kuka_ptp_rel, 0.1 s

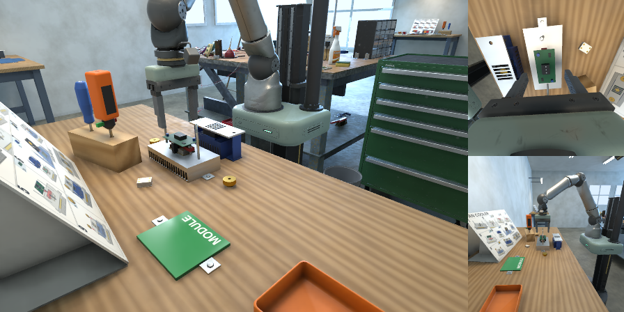R joints -5 26 19 97 -10 58 -62, 531 177 118, 0 0 -100, 100 -1 0, 76. Torso joints 502. Base. Camera 874 744 321, -61 -67 -42, -73 68 -2

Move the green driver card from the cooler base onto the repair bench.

PTP_REL {A1 -0.14, A2 0.79, A3 -0.19, A4 0.64, A5 -0.32, A6 -1.35, A7 0.24}
GRIP(35.5)
